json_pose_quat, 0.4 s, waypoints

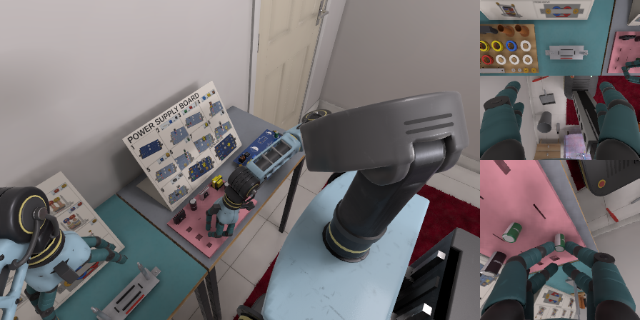R 375 -38 46, 21 37 -91, -87 49 0, 12, tips 19 -14 131, 19 14 131, -19 11 130, -19 -11 130. L 383 282 319, 0 0 -100, 0 -100 0, 112, tips 19 66 131, 19 -66 131, -19 -66 131, -19 66 131. Base. Camera 70 247 814, 41 -55 -73, -79 -61 2
{"right": {"position": [0.375, -0.038, 0.046], "rotation": [0.188, -0.491, 0.844, 0.108], "gripper": 0.012, "thumb": [0.019, -0.014, 0.131], "index": [0.019, 0.014, 0.131], "middle": [-0.019, 0.011, 0.130], "ring": [-0.019, -0.011, 0.130]}, "left": {"position": [0.383, 0.282, 0.319], "rotation": [0.001, 1.000, 0.000, -0.001], "gripper": 0.112, "thumb": [0.019, 0.066, 0.131], "index": [0.019, -0.066, 0.131], "middle": [-0.019, -0.066, 0.131], "ring": [-0.019, 0.066, 0.131]}, "base": [0.000, 0.000, 0.000]}

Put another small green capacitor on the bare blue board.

{"right": {"position": [0.375, -0.038, 0.050], "rotation": [0.184, -0.494, 0.843, 0.108], "gripper": 0.000, "thumb": [0.019, -0.005, 0.127], "index": [0.019, -0.002, 0.124], "middle": [-0.019, -0.001, 0.124], "ring": [-0.019, 0.001, 0.124]}, "left": {"position": [0.384, 0.282, 0.319], "rotation": [0.001, 1.000, 0.000, 0.000]}}
